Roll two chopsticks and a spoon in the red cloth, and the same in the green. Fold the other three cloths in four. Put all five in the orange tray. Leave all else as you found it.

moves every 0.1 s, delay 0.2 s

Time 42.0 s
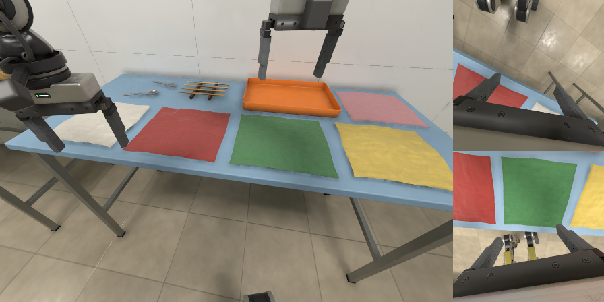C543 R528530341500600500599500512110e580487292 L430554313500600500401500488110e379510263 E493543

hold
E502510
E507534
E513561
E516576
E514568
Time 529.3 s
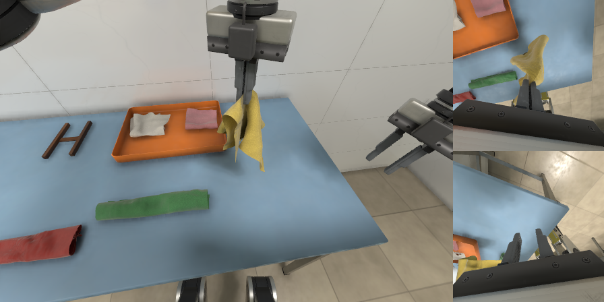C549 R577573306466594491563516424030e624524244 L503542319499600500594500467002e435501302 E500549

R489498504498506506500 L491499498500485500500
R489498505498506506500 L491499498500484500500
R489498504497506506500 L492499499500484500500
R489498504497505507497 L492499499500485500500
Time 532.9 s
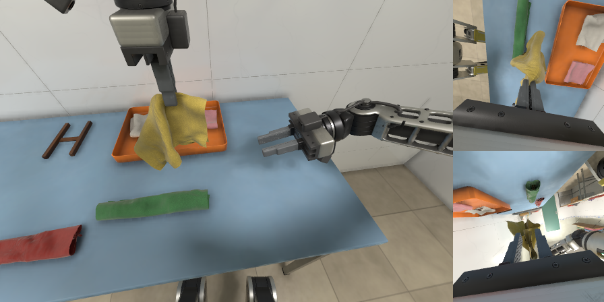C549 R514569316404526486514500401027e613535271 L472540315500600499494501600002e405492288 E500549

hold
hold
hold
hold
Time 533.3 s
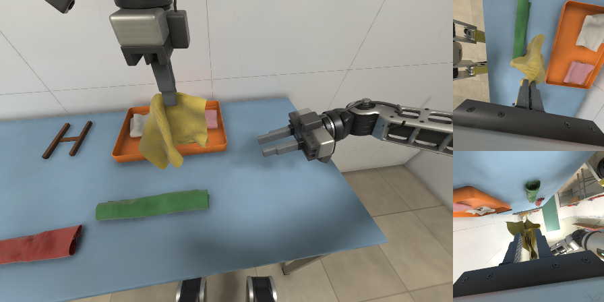C549 R514569316404526486514500401027e613535271 L472540315500600499495501600002e405492288 E500549

hold
hold
hold
hold
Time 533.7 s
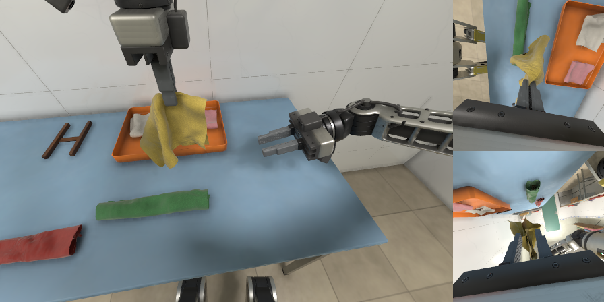C549 R514569316404526486514500401027e613535271 L472540315500600499495501600002e405492288 E500549

hold
hold
hold
hold
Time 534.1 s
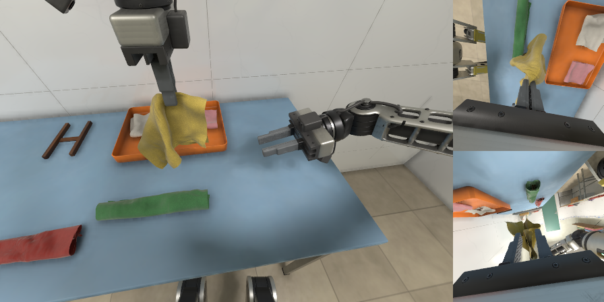C549 R514569316404526486514500401027e613535271 L472540315500600499495501600002e405492288 E500549

hold
hold
hold
hold
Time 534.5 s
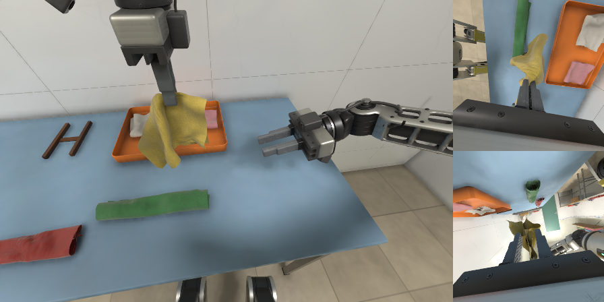C549 R514569316404526486514500401027e613535271 L472540315500600499495501600002e405492288 E500549

hold
hold
hold
hold
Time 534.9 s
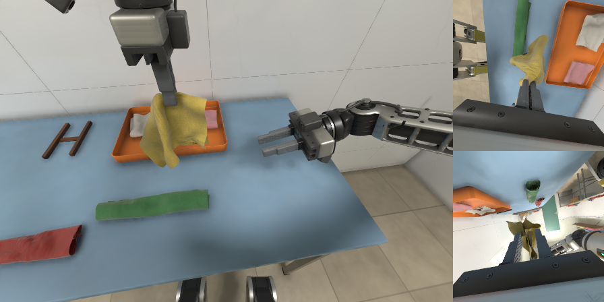C549 R514569316404526486514500401027e613535271 L472540315500600499495501600002e405492288 E500549

hold
hold
hold
hold
hold
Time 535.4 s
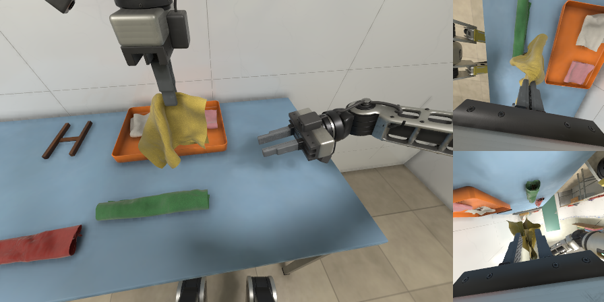C549 R514569316404526486514500401027e613535271 L472540315500600499495501600002e405492288 E500549

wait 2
R494493499
R488486498
R482481496
R478479495
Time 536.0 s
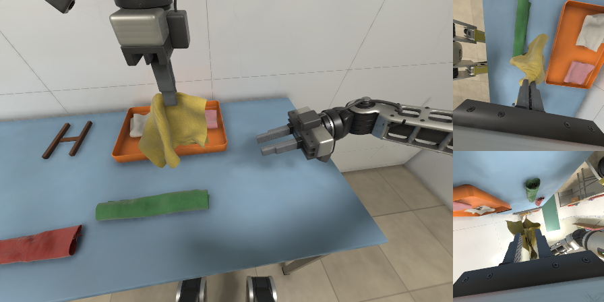C549 R512566315404526486514500401027e613534272 L472540315500600499495501600002e405492288 E500549

R476482495
R477487496
R478494496
R479498496
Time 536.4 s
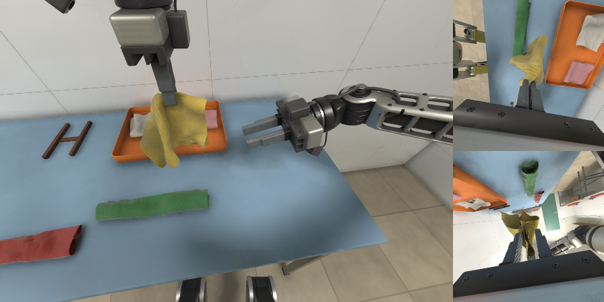C549 R502559313404526486514500401027e610532276 L472540315500600499495501600002e405492288 E500549

R479500496
R481501497
R485501498e491497510
R490501499
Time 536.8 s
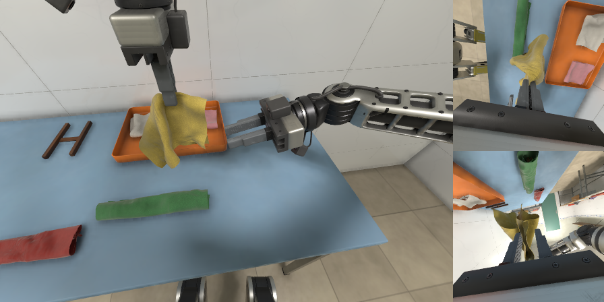C549 R494558312404526486515500401027e607532280 L472540315500600499495501600002e405492288 E500549

R495500500
hold
hold
hold
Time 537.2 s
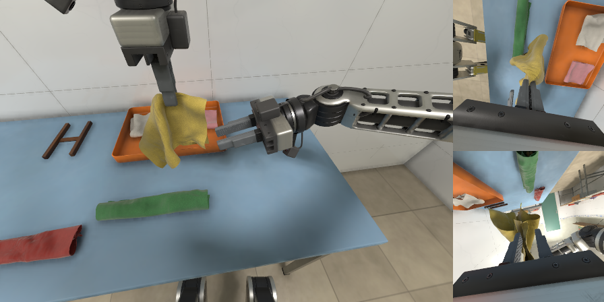C549 R490558312404526486514500401027e604531283 L472540315500600499495501600002e405492288 E500549

R498501499
R495502497
R492504496
R490504496
R490504497
R490504497
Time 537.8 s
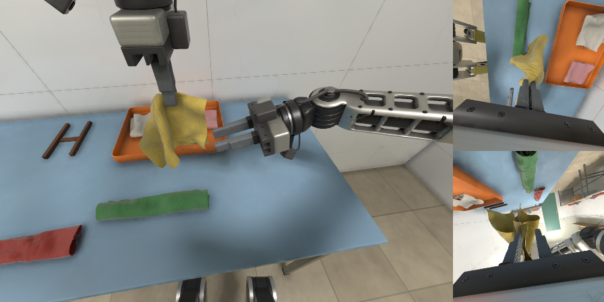C549 R488559311404526486514500401027e603532284 L472540315500600499495501600002e405492288 E500549

R490503499
R490502499
R491502501500504500500
R492502501500508500500
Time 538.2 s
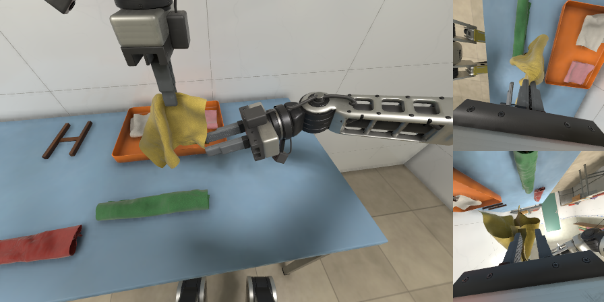C549 R483561309404526486515500401027e600533287 L472540315500600499495501600002e405492288 E500549

R493501500500509500500
R493502501500509500500
R493502502500510500500
R494501502500509500500
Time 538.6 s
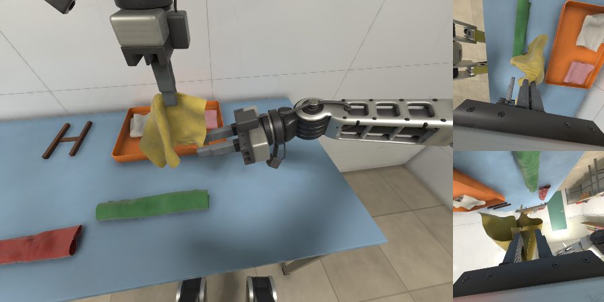C549 R480562310404526495506500400027e599533288 L472540315500600499495501600002e405492288 E500549

R496500502500507500500
R497500502500505500500
R498501500500503500500
hold
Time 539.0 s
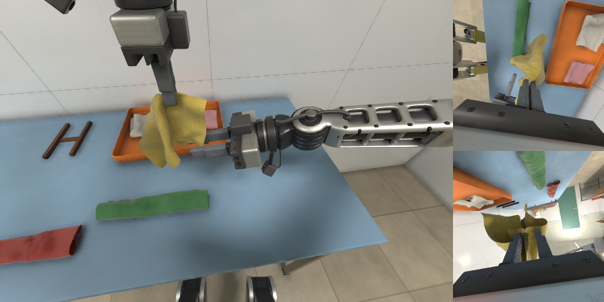C549 R478562311404526507493500400027e599530289 L472540315500600499495501600002e405492288 E500549

hold
hold
R500500500500500500493
hold
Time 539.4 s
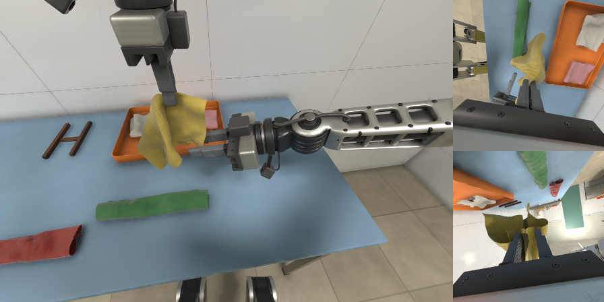C549 R477562311404526509490500400027e598530289 L472540315500600499495501600002e405492288 E500549

R500500500500500500493
hold
R500500500500500500495
hold
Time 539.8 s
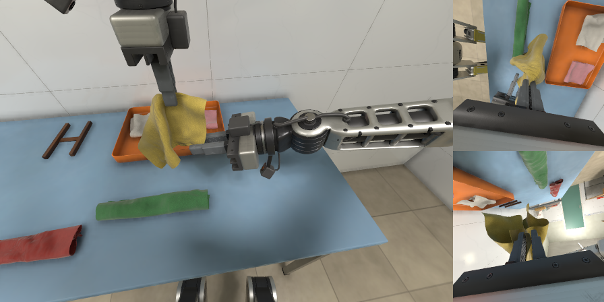C549 R477562311404526510490500400013e598530289 L472540315500600499495501600002e405492288 E500549

R500500500500500500497
hold
hold
hold
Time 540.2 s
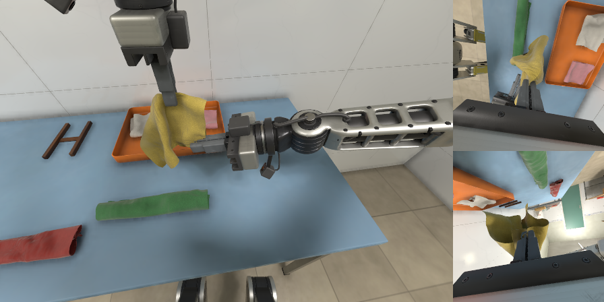C549 R477562311404526510490500400002e598530289 L472540315500600499495501600002e405492288 E500549

R500500500500500500497
hold
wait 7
R504499499500498500500
R508499498500496500500
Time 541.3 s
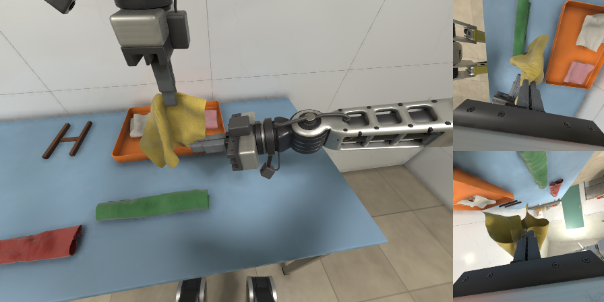C549 R477562311404526509490500400002e598530289 L472540315500600499495501600002e405492288 E500549

R511498498500494500500
R514498497500493500500
R515498497500492500500
R515498496500491500500
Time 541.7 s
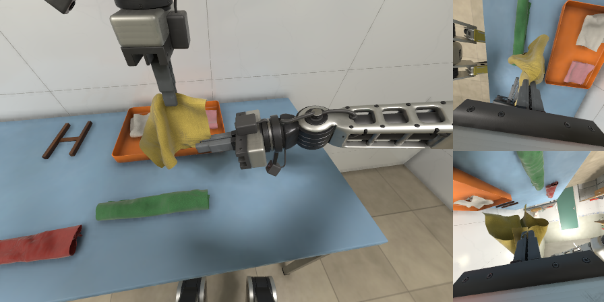C549 R481562310403526503497500400002e600531287 L472540315500600499495501600002e405492288 E500549

R515498496500491500500
R515498496500492500500
R513499497500494500500
R509499498500495500500
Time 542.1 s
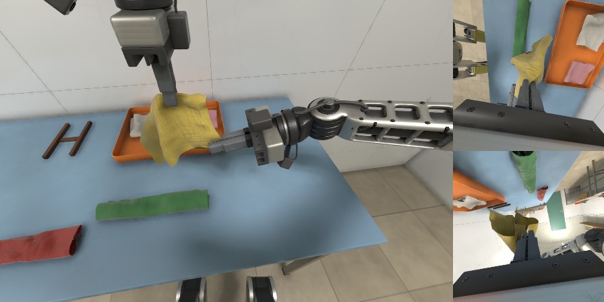C549 R487561308404526491509500400002e604533283 L472540315501600499495501600002e405492289 E500549

hold
hold
hold
hold
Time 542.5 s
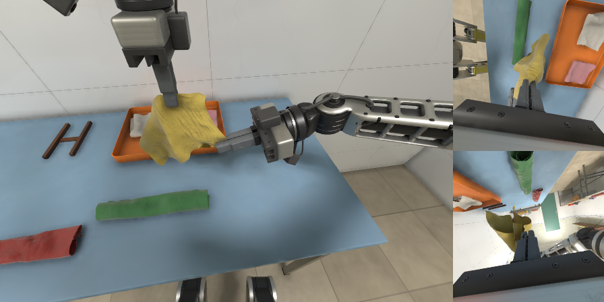C549 R490560308404526486515500401002e605533282 L472540315501600499495501600002e405492289 E500549

hold
hold
hold
hold
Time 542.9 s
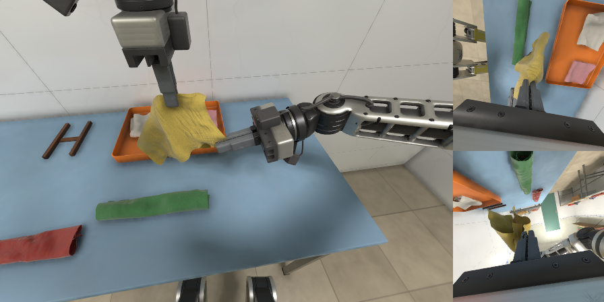C549 R490560308404526486515500401002e605533282 L472540315501600499495501600002e405492289 E500549

hold
hold
hold
hold
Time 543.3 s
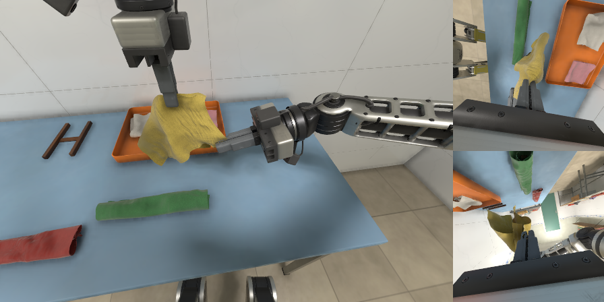C549 R490560308404526486515500401002e605533282 L472540315501600499495501600002e405492289 E500549

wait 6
R501500501 L502499502
R501499503 L507500504
R502498505 L514501506
R503496506 L519503507
R507496506500500499500 L523504507
R512496506500500498500e506491495 L525505507
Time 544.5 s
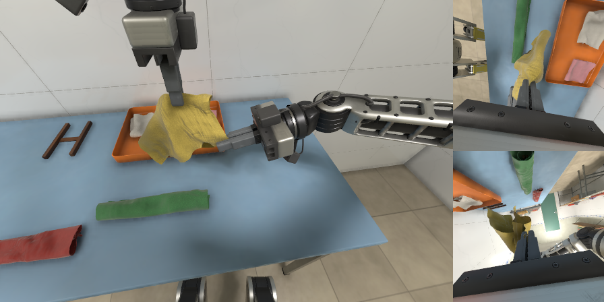C549 R491560309404526486515500401002e605533282 L475540316501600499495501600002e408492290 E500549

R519497507501500498500e508491492 L527505508501501500500
R525497509501500497500 L528505508500502500500
R532497511500500497500 L530506508500502500500
R538497512500500497500 L531507509500502499500
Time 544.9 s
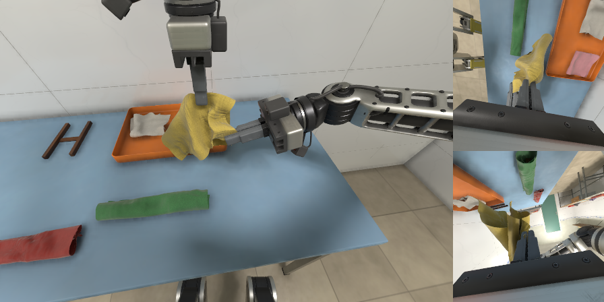C549 R496558312405528486515500401002e607530280 L486542319500600500495500600002e418491295 E500549

R544498513500500498500 L533508509
R547498513501500498500 L534508509500502500500
R541498510500500498500 L528506507
R530499507500500498500e505495492 L520504505
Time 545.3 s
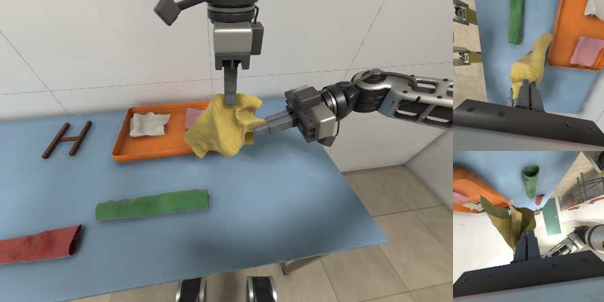C549 R514556317406532486514500401002e614528270 L501545323500600499498501600002e435494299 E500549

R514500504 L509502503
R504500501 L503501501
hold
hold
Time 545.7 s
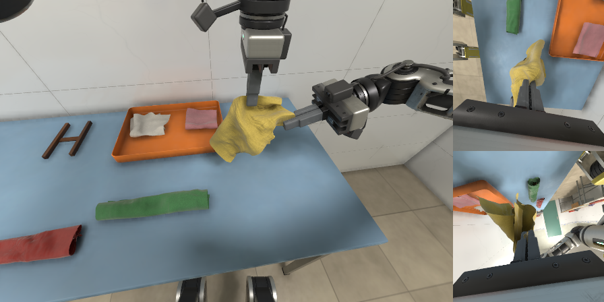C549 R525556320407534487514500401002e616527268 L508547325500600499499501600002e440495300 E500549

hold
hold
hold
L499500500500500500510
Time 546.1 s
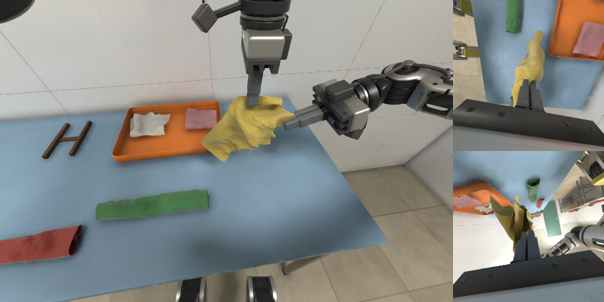C549 R525556320407534487514500401002e616527268 L508547325500600499499501600002e441495300 E500549

L499500500500500500507
hold
hold
L500499500500500500517
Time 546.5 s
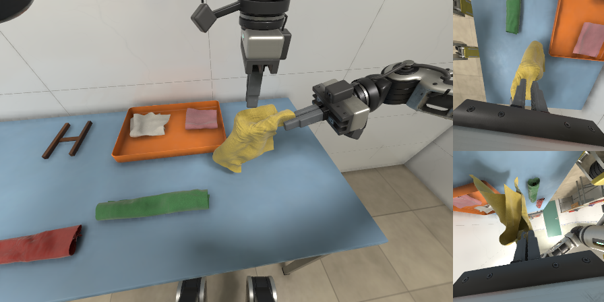C549 R525556320407534487514500401002e616527268 L508547325500600499499501600008e440495300 E500549

R501499500 L498499500
R502498501 L496498500500502500512
R502496501500500499500 L495498499501506499500
R503495501500500497500 L493497498501510499500
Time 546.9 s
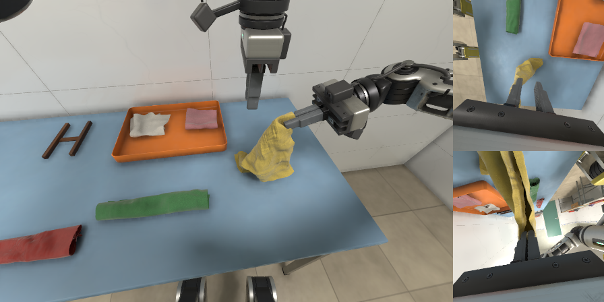C549 R525556320407534487514500401002e616527268 L507547325500600499499501600025e440495300 E500549

R504493500501500496500 L489495498501513499500
R506491500501500496500 L485494497501516498500
R507489501501500496500 L482493496501517498500
R507487501500500496500 L479492495501517499500
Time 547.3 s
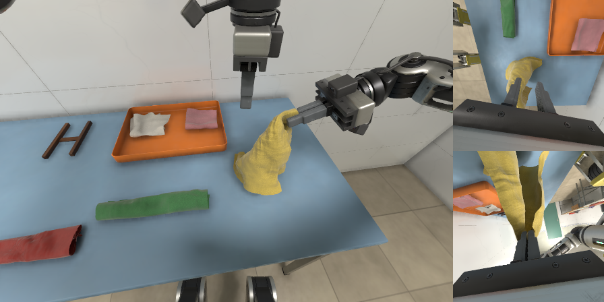C549 R526554320408538487514500401002e616526267 L504545325501600500512499599030e436494299 E500549

R507485501500499496500 L478490495501516499500
R508485501501499496500 L476491495500516499500
R508484501501500496500 L475491494500516499500
R507484501501500496500 L475492494501516498500
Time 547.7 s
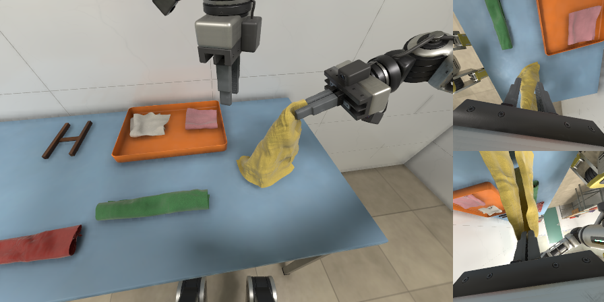C549 R530549320411543487514500401002e616523266 L496542323504600502537497593030e425494298 E500549

R506485501500500496500 L477492494501517498500
R505486501500500496500 L478494494501517499500
R504487501501500496500 L480496495501516499500
R502487500501500496500 L482498495501516498500
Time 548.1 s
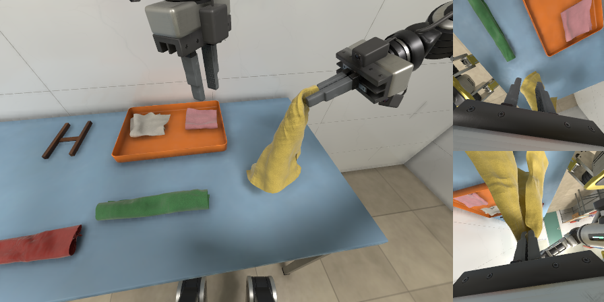C549 R533542321414549487515500401002e617520266 L485538320507600502558495581030e414495295 E500549

R500488500501500496500 L483500495502516498500
R500490500500500496500 L485500495504515497500
R500490500500500497500 L486500495505515497500
R500490500500500497500 L486501495505515496500
